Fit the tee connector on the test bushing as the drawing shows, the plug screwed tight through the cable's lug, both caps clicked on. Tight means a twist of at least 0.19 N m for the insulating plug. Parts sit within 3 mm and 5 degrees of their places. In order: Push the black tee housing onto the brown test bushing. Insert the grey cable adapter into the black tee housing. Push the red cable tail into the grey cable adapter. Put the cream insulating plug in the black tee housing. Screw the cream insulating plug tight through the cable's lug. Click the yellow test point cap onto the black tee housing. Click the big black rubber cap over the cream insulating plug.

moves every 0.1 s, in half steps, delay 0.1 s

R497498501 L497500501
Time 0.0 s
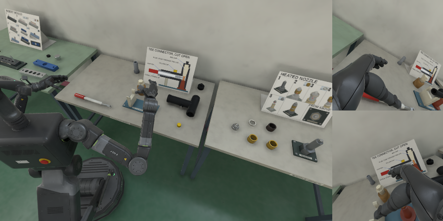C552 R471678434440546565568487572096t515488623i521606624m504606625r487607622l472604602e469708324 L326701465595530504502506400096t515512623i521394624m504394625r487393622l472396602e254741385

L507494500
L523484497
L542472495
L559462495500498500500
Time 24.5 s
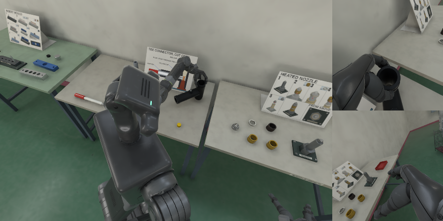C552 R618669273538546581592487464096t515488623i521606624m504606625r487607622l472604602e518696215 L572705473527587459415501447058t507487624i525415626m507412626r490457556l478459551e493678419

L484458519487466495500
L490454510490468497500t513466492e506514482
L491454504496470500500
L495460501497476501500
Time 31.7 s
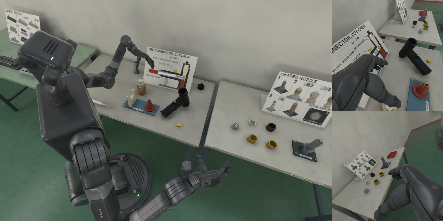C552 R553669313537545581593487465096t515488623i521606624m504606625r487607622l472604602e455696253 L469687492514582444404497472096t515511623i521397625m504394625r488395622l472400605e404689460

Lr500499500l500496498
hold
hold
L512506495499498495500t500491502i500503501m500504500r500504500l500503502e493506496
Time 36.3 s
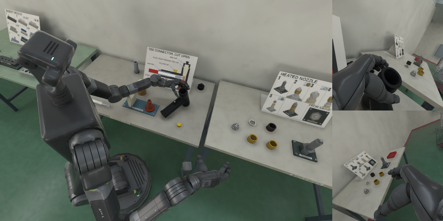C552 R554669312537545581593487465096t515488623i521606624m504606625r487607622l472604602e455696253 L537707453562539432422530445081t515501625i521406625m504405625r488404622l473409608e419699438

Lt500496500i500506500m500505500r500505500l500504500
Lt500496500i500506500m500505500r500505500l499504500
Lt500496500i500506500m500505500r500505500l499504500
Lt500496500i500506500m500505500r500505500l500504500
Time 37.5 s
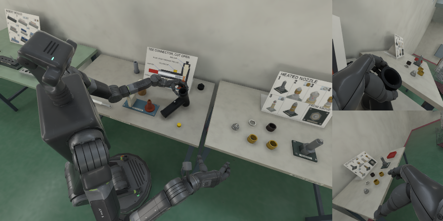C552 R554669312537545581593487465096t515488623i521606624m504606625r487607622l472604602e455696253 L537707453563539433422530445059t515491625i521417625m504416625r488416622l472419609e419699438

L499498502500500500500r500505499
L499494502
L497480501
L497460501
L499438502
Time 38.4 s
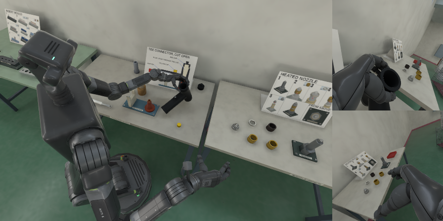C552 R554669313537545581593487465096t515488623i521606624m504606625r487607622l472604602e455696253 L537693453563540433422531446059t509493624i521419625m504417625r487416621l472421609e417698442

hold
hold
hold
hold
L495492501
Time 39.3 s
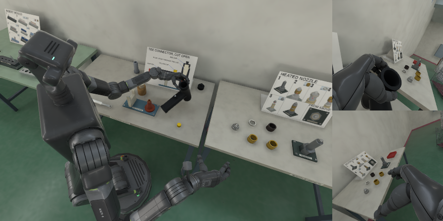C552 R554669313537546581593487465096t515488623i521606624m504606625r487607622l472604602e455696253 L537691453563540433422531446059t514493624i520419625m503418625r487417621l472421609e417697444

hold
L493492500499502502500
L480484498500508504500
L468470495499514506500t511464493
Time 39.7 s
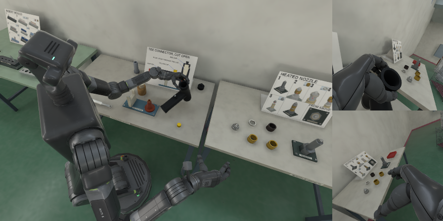C552 R554669313537546581593487465096t515488623i521606624m504606625r487607622l472604602e455696253 L536691452561540432421531447059t514493624i520419625m503418625r487418621l472421609e417697444

L450456494497522510500
L437450493497528512500
L430448494497532512500
L429450496497534512500
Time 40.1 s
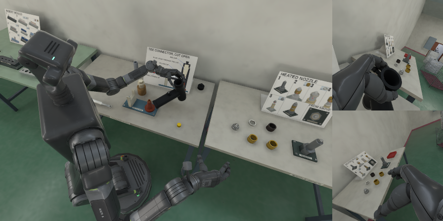C552 R554669313537545581593487465096t515488623i521606624m504606625r487607622l472604602e455696253 L525683450547543423412525460059t515492624i520418625m503418625r487418621l472421609e413694450

L430454497496536514500
L432460498498536515500
L434470499498536515500
L433480500498536515500
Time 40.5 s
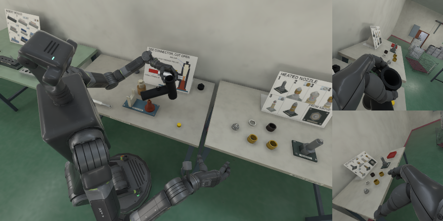C552 R554669313537546581593487465096t515488623i521606624m504606625r487607622l472604602e455696253 L510675449522545414403516484059t515492624i521418625m503417625r487418621l472421609e410688458

L431490499498536515500t509465494i500517498
L429496498498536515500
L426502496498536515500
L426506496498536515500
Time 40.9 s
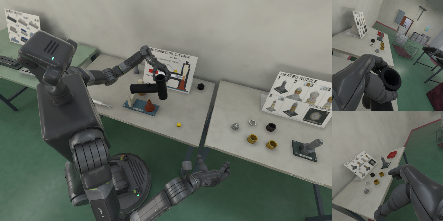C552 R554669313537546581593487465096t515488623i521606624m504606625r487607622l472604602e455696253 L495674448495545411401508509059t514492624i521418625m503417626r487417621l472421609e409684463

L429508496498534515500
L434508494499530513500
L450508494498522511500
L465506496499516509500
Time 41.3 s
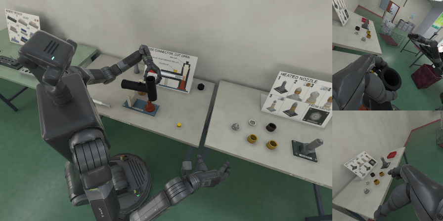C552 R554669313537546581593487465096t515488623i521606624m504606625r487607622l472604602e455696253 L480677447472543414405500531059t513492624i521418625m503417626r487417621l472421609e406682465

L482500499
hold
hold
Lt512466494m500510498r500504500
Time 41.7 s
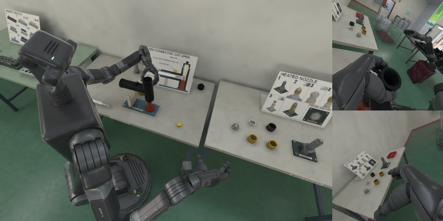C552 R554669313537546581593487465096t515488623i521606624m504606625r487607622l472604602e455696253 L477678447467542416407499536059t513492624i521418625m503417626r487417621l472421609e405682465

L500496500501502505500
L498500499
L499512497505500507500t513466493i499517498
L500530496507498508500
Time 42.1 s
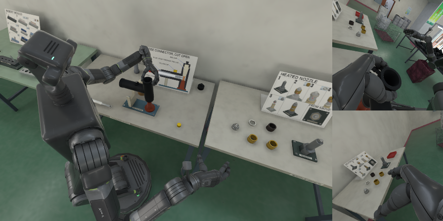C552 R554669313537546581593487465096t515488623i521606624m504606625r487607622l472604602e455696253 L477678447466542416407497537059t513492624i521418625m503417626r487416621l472421609e405682465

L499542497507498508500
L498548499
L500550500
L500548500
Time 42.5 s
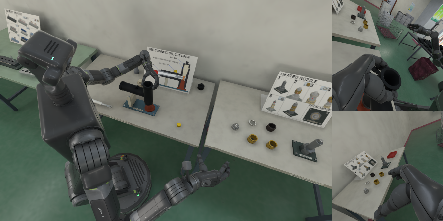C552 R554669313537546581593487465096t515488623i521606624m504606625r487607622l472604602e455696253 L477689446465544417407494536059t514491624i521418625m503417626r487417621l472421609e404684464

L498540499
L498534499
L498526499
L498520499
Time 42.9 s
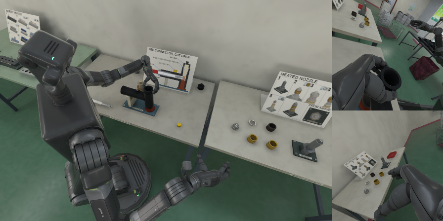C552 R554669313537546581593487465096t515488623i521606624m504606625r487607622l472604602e455696253 L477698446465544417407494536059t514491624i521418625m503416626r487416621l472421609e404687462

L499516502
L499516502
hold
L498500499t514466494
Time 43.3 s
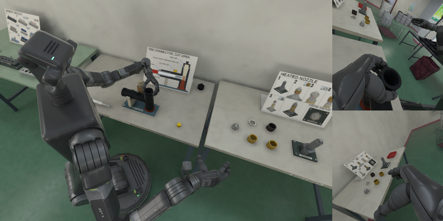C552 R554669313537546581593487465096t515488623i521606624m504606625r487607622l472604602e455696253 L477702446466544417407494536059t514491624i521418625m504416625r487416621l472421609e404688461

hold
hold
L500496500
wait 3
L498498499500500500500t511473496i499515498m500508498r499503500
Lt504489500i499506500m500503500r500501500
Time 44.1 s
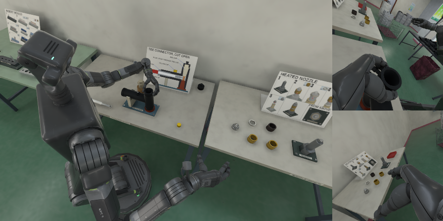C552 R554669313537545581593487465096t515488623i521606624m504606625r487607622l472604602e455696253 L477702446466544417407495536059t514491625i521418625m504417625r487416621l472421609e404688461

Lt499500500i500499500m500499500r500499500
L500498500t500501500m500498500r500498500l500498500
Lt501501500i500498500m500498500r500497500l500497500
Lt501501500i500497500m500497500r500497500l500497500
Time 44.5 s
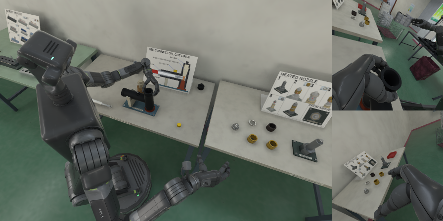C552 R553669313537545581593487465096t515488623i521606624m504606625r487607622l472604602e455696253 L477702446466544417407495536064t513494625i521416625m504415625r487415621l472420609e404688461

Lt501504500i500495500m500495500r500495500l500494500
Lt502509499i500490500m500490500r500490500l501491499
Lt501510499i500490500m500490500r500489500l501489498
Lt501506500m500494500r500494500
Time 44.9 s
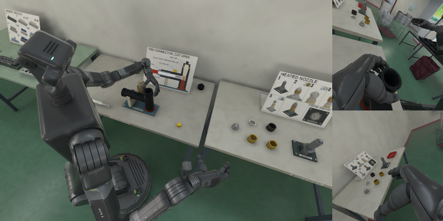C552 R553669313537545581593487465096t515488623i521606624m504606625r487607622l472604602e455696253 L477702446466544417407494536077t515500624i521408626m504407626r487407622l472411609e404688461

Lt500501501l500494498
hold
Lt500498500
L497484501
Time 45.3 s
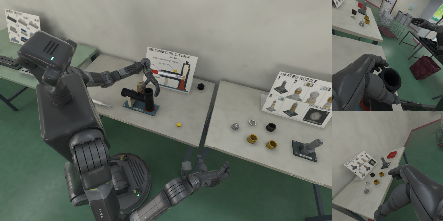C552 R553669313537545581593487465096t515488623i521606624m504606625r487607622l472604602e455696253 L477702446465544417407494536085t515504625i521404625m504404626r487403622l473404607e404688461

L497468501
L499450502
L500438500
L500440500
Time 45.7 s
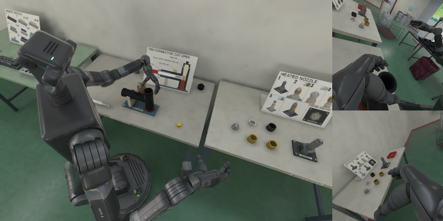C552 R553669313537545581593487465096t515488623i521606624m504606625r487607622l472604602e455696253 L477695446466544417407494536084t515502624i521404625m504404626r487403622l473404606e404687462

L498452499
L497472501
L499488502
hold
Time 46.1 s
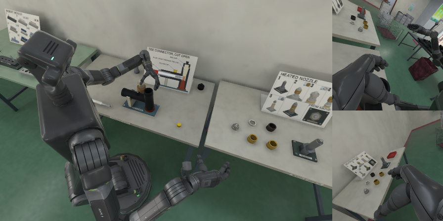C552 R553669313537545581593487465096t515488623i521606624m504606625r487607622l472604602e455696253 L477686446466544417407494536084t515502624i521404625m504404626r487403622l473404606e404685464

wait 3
L500500500
L503500499
hold
hold
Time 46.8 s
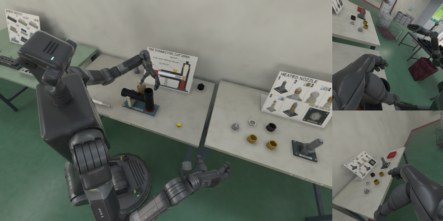C552 R553669313537545581593487465096t515488623i521606624m504606625r487607622l472604602e455696253 L477686446466544417407494536084t515502624i521404625m504404626r487403622l473404606e404684464

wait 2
Lt500502500i501497500m501499500r500506500
Lt500506500i502494500m501495500r501529494l501516504
Lt500508499i502492499m502492500r502551473l505545495
Lt500507499i502494499m502492500r502546454l507557470
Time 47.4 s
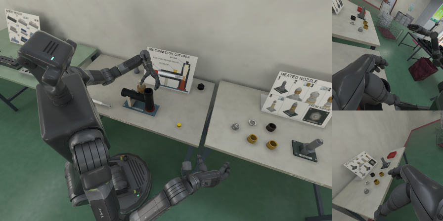C552 R553669313537545581593487465096t515488623i521606624m504606625r487607622l472604602e455696253 L477686446466544417407494536089t515505624i522400625m504402626r487413621l473407608e405684464

Lr503526457l504538450
Lm501497500l501511459
Ll500499483
Lr500501494l500499494
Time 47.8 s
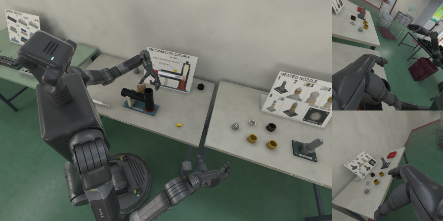C552 R553669313537545581593487465096t515488623i521606624m504606625r487607622l472604602e455696253 L477686446466544417407494536096t515512623i524394624m506394626r490460573l479462565e405684464

L495498509502496501500t500491501i500505501m500505499r500500495
L483498525501488503500t500485501i500510501m500511499
L470498543502480504500t500485501i500512501m500511500
L463496555502474504500t500495500i500511500m500513500r500500499
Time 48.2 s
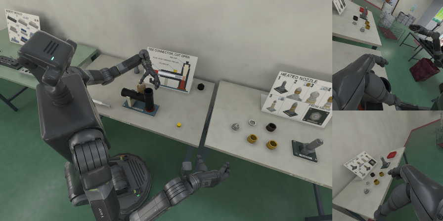C552 R554669313537545581593487465096t515488623i521606624m504606625r487607622l472604602e455696253 L476686448468544416405493532089t515504624i524400626m506399625r490460567l478461559e402684464

L459496562502468504500t500496500i500504500m500506500
L455498566504464505500i500504500m500505500
L454498568504464505500t500494500i500499500m500501500
L454496568503464506500t500491500i500503500m500503500r500500498l501499499
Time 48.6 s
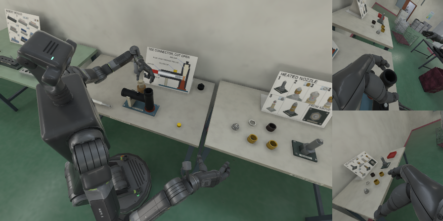C552 R553669313537545581593487465096t515488623i521606624m504606625r487607622l472604602e455696253 L469686461487545412401490510071t515496624i524409626m506410625r490460566l478461559e388683467

L455498566503464506500t499500500i500499500m500501500r499500500l501500500
L453500565504462505500t500503500i500502500
L454502563504462505500r500500501l500500501
L455502562504462505500
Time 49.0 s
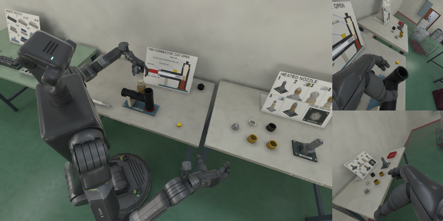C552 R553669313537545581593487465096t515488623i521606624m504606625r487607622l472604602e455696253 L459686475509548413403486482066t515492624i524410626m506412625r490460566l479461559e372680468

L456502560504462505500
L457504558503464506500
L458506556503464506500
L457506554506464506500
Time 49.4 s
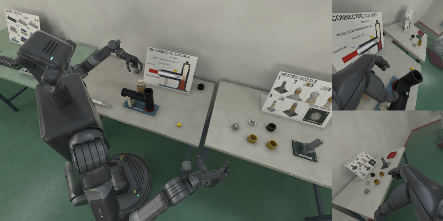C552 R553669313537545581593487465096t515488623i521606624m504606625r487607622l472604602e455696253 L450687489531551420412484455068t515494624i524412626m506412625r490460566l479461560e359678465

L457508549506462506500
L458510548504462505500
L460514544504464505500
L461516542507464504500
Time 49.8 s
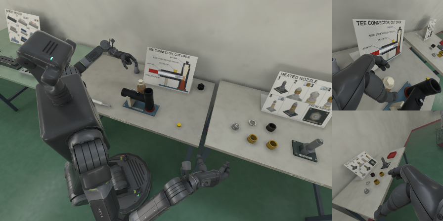C552 R553669313537545581593487465096t515488623i521606624m504606625r487607622l472604602e455696253 L442689501550555433429483432068t515494624i524412626m506412625r490460566l479461560e350679460

L463518539507462504500e465508468
L466520538506462506500
L471526538504462505500
L477530540505462503500
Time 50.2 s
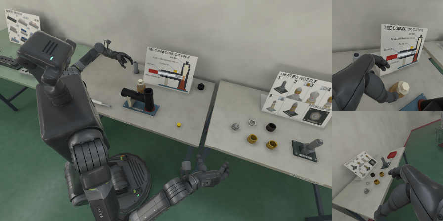C552 R553669313537545581593487465096t515488623i521606624m504606625r487607622l472604602e455696253 L434693510564559452451484415068t515494624i524412626m506412625r490460566l479461560e343681453

L481534540507462504500
L483538541507462504500
L486542540505462503500
L490544541505462503500
